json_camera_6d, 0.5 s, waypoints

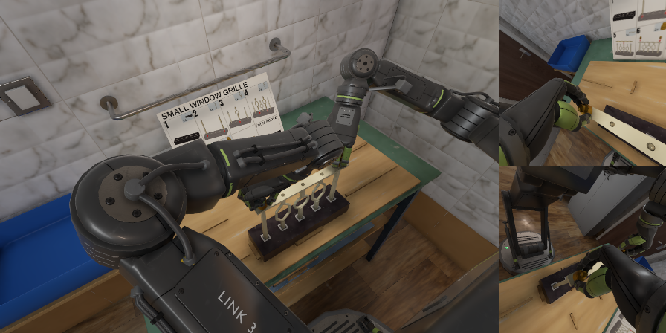R 235 -21 650, 9 67 74, -41 70 -58, 18, tips 15 31 124, 24 64 125, 6 64 126, -10 40 65, -21 39 59. L 29 79 586, 10 67 74, 99 4 -17, 17, tips 15 -32 124, 24 -63 125, 6 -64 125, -10 -40 64, -21 -39 58. Base. Camera 731, -10 -66 -74
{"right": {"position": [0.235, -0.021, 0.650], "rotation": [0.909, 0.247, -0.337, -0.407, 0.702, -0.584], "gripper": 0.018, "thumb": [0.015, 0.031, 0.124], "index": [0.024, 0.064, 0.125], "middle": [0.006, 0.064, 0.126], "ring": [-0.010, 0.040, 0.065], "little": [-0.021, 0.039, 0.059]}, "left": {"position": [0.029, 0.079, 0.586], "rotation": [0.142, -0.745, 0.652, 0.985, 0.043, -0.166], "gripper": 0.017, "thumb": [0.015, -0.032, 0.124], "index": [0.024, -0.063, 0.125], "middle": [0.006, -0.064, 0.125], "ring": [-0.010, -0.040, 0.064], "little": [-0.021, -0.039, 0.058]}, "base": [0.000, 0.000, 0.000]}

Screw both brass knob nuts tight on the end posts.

{"right": {"position": [0.236, -0.021, 0.650], "rotation": [0.291, 0.694, -0.659, -0.952, 0.275, -0.132], "gripper": 0.003, "thumb": [0.017, 0.048, 0.118], "index": [0.023, 0.056, 0.123], "middle": [0.006, 0.053, 0.122], "ring": [-0.010, 0.040, 0.059], "little": [-0.021, 0.040, 0.055]}, "left": {"position": [0.031, 0.079, 0.586], "rotation": [0.833, -0.463, 0.303, 0.543, 0.582, -0.605], "gripper": 0.002, "thumb": [0.016, -0.053, 0.116], "index": [0.022, -0.051, 0.121], "middle": [0.005, -0.053, 0.121], "ring": [-0.010, -0.040, 0.059], "little": [-0.021, -0.040, 0.054]}, "base": [0.000, 0.001, 0.000]}
